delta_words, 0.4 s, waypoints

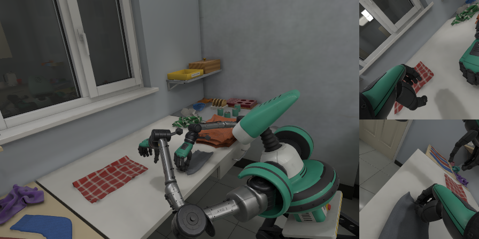R -30 649 1001, -5 100 -7, -67 -8 -74, 0, tips 17 45 120, 20 59 125, 4 59 124, -13 56 122, -27 59 109. L -176 512 909, -14 97 19, 54 24 -81, 43, tips 15 -18 124, 21 -76 125, 4 -76 125, -13 -77 121, -28 -79 109. Base. Camera 1442, -3 35 94, 100 9 0

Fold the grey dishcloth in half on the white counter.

R right 3 down 5 away 4 tipleft 1t502516492i499484495m501494498r500498500l500498500 L left 1 down 1 away 1 tipaway 0 open 1t500500500i500500500m500501500r500501500l500500500 B500500500
